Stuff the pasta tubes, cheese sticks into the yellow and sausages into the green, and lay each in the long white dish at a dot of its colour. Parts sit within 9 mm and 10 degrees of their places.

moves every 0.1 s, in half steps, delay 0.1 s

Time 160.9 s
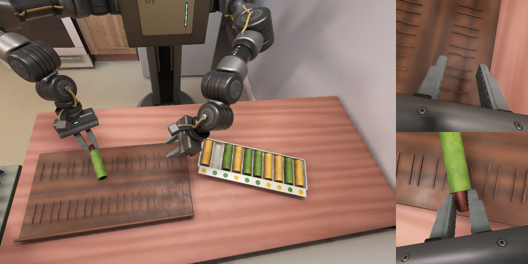C560 R431661321526587458416500446017e360591380 L493651319443582492486500599040e553587390

R586494489498434499500
R584496491498434499500
R582496491500434500500
R582496491500434500500
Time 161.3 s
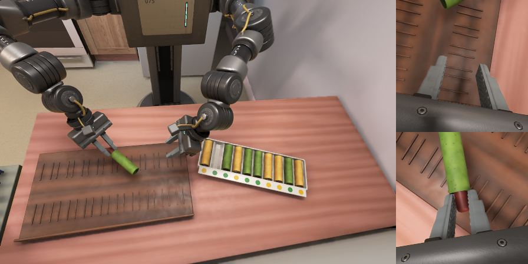C560 R447661319542587473446500416017e367592375 L493651319443582492486500599040e553587390

R582494491500434500500e581486463
R578496493500436500500e589484465
R573494493498438499500e594482468
R568496493498442499500
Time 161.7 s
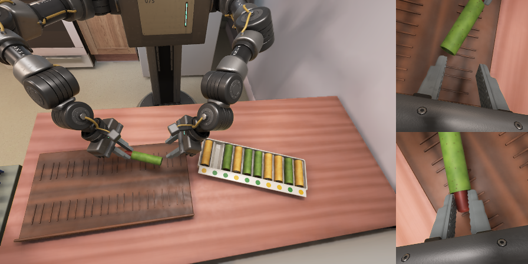C560 R462660317549587493486500401017e382590368 L493651319443582492486500599040e553587390

R552496494498456499500
R535498497500470500500
hold
R504500501
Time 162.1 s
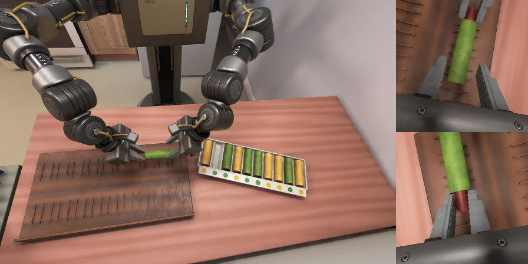C560 R472660316550587507513500401017e398588364 L493651319443582492486500599040e553587390

hold
hold
R500498500500500500500
hold
